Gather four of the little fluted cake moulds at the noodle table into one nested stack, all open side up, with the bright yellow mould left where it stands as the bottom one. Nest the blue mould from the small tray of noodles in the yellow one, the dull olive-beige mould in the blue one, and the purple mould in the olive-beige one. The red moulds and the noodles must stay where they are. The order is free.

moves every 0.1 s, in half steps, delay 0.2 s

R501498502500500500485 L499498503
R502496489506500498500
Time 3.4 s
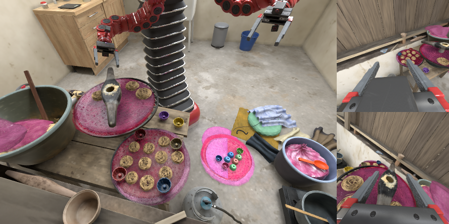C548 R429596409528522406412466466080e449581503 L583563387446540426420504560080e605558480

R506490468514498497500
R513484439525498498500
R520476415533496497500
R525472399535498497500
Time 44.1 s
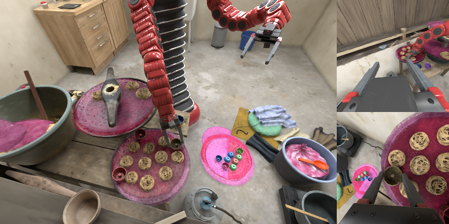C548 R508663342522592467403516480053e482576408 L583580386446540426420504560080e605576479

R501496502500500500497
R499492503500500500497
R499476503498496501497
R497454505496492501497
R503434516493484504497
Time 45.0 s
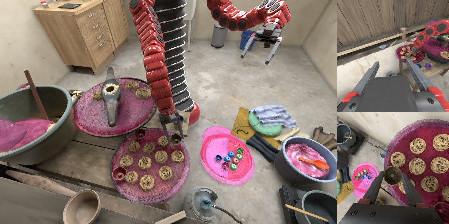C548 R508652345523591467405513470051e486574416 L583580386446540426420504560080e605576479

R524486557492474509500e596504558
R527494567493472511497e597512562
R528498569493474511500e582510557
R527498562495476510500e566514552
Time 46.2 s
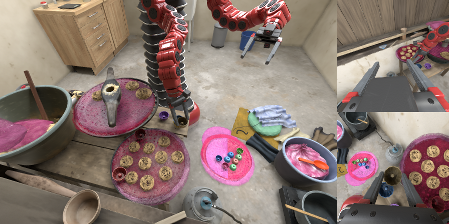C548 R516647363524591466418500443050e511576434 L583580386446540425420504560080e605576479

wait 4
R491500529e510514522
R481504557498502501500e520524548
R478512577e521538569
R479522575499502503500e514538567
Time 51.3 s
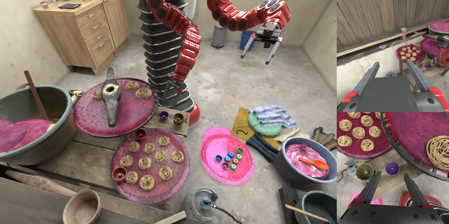C548 R496651394462587467433499575065e527586465 L583580387446540425420504560080e605576479

R475556477
R479548482
R486532490
R492516494
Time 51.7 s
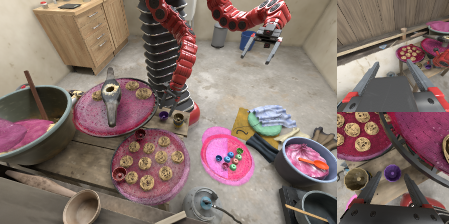C548 R492662390462587467434499575065e522592460 L583580386446540425420504560080e605576479

hold
hold
hold
R501498502500500500497
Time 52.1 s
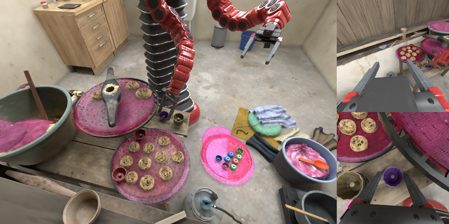C548 R491665388462587467434500575065e520593459 L583580386446540425420504560080e605576479

hold
hold
R498498501500500500497
hold
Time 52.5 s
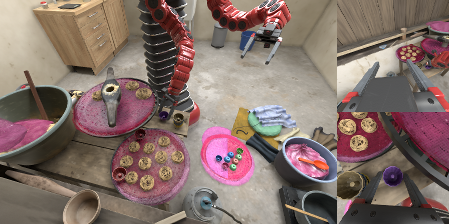C548 R491665389462587467434499575059e521593459 L583580386446540425420504560080e605576479

R498498501499500498497
hold
R499498503500500500497
hold
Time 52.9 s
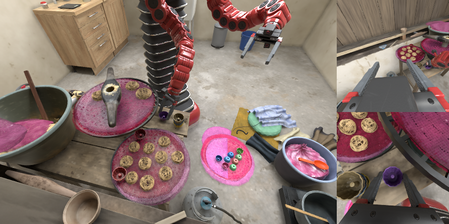C548 R491665388463587467434500575056e520593459 L583580386446540425420504560080e605576479

R501498502500500500497
R500498500500500500497
R500498500500500500497
R498498501500500500497
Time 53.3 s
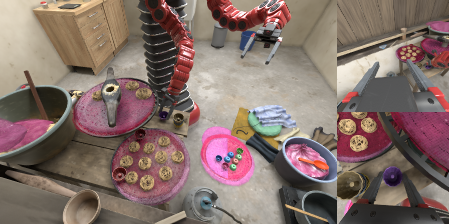C548 R491665389463587467434500575054e521593459 L583580386446540425420504560080e605576479

R498498501500500500497
R499498503500500500497
R501498502500500500497
R501498502498500501497
R500498500498500501497
R498498501500500500497
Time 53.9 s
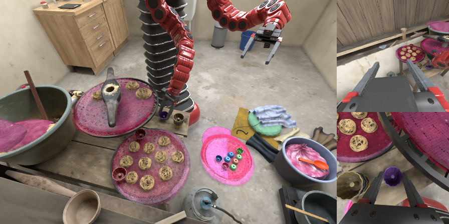C548 R491665389462587467434499575053e521593459 L583580386446540425420504560080e605576479

hold
R498498501500500500497
R501494502499498498500
R510476509499490498497e506494517
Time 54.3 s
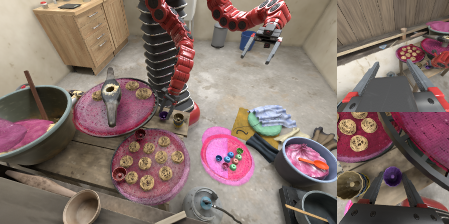C548 R491665388462587467434499575052e521593459 L583580386446540425420504560080e605576479

R520454516500480500500
R536426524498470501500
R541410528498462501497
R541410522500458500500e518460553
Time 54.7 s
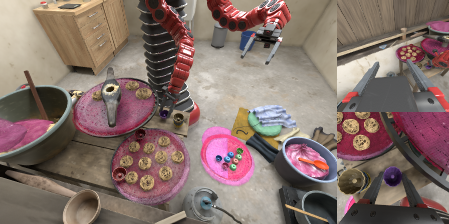C548 R493661390465587464428500570052e523590464 L583580386446540425420504560080e605576479

R537420509501456502500e503478535
R531440485501454502500e491494511
R526458472501454502500
R518476466501460502500
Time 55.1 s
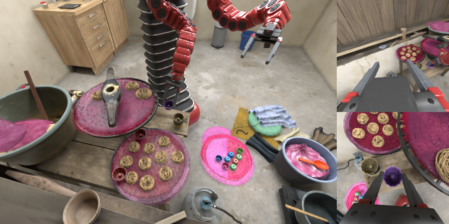C548 R500646393476587457413501550052e525584472 L583580387446539425420504560080e605576479

R513484468498468501500
R506490479500480500500
R501494489
R499496498500496500500
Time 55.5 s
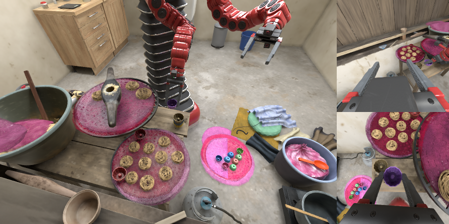C548 R503642387485587452404500529052e523584469 L583580386446540425420504560080e605576479

R500498500
hold
hold
hold
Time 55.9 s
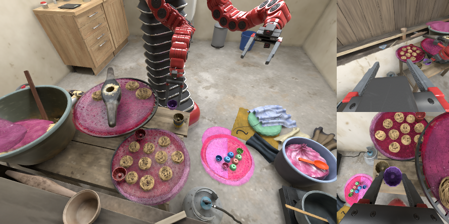C548 R504642386487587452403500526052e523584468 L583580387446540425420504560080e605576479

R510500486
R523502469
R534506451
R537512447
R530520458
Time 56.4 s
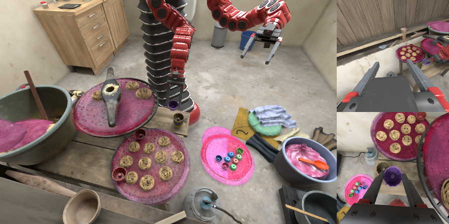C548 R506642383486587452403499526052e524584464 L583580387446540425420504560080e605576479

R521530474
R508534487
R503536497497498499500
R500526500
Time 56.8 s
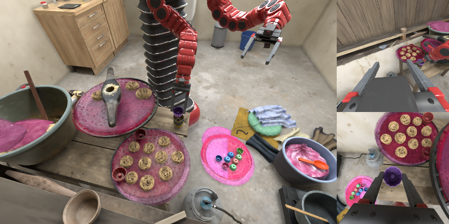C548 R511646376486587452403499526052e524586459 L583580386446540425420504560080e605576479

R499516503499500498513
R501504502499500498500
hold
hold
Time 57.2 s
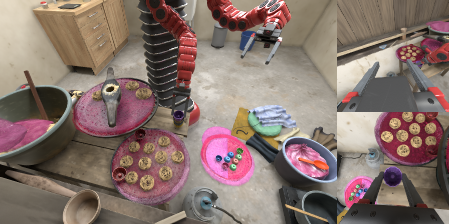C548 R511651376487587452403500526055e523588459 L583580387446540425420504560080e605576479

hold
hold
R502478506
R506458513500500500515
R523434518e524472515
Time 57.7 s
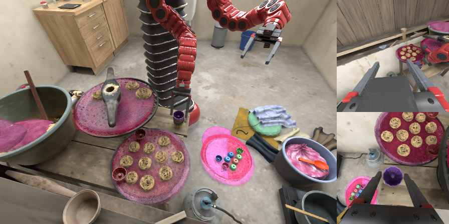C548 R511651376487586451403500526065e523587459 L583580386446540425420504560080e605576479

R542424519
R560424516
R566432509
R555450507
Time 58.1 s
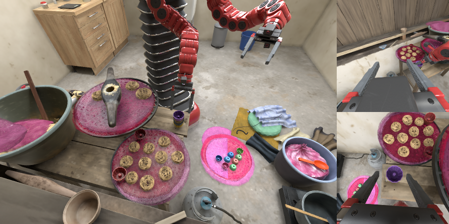C548 R517639379488586451403501526080e528582462 L583580387446540425420504560080e605576479

R540464506
R520478504
hold
hold
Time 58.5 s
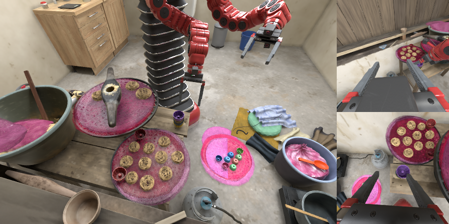C548 R525632380487586451403500526080e533577463 L583580386446540425420504560080e605576479

hold
hold
hold
hold
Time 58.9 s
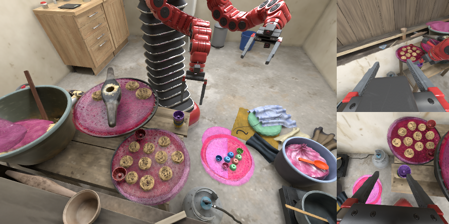C548 R526632380487586451403500526080e533577463 L583580387446540425420504560080e605576479

hold
hold
hold
hold
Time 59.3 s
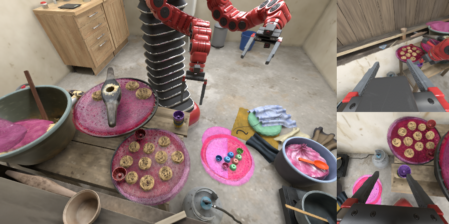C548 R526632380487587452403500526080e533577463 L583580387446540425420504560080e605576479

hold
hold
hold
hold
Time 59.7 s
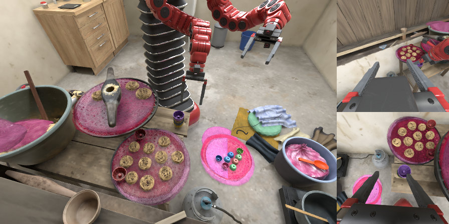C548 R526632380487587452403500526080e533577463 L583580387446540425420504560080e605576479

done
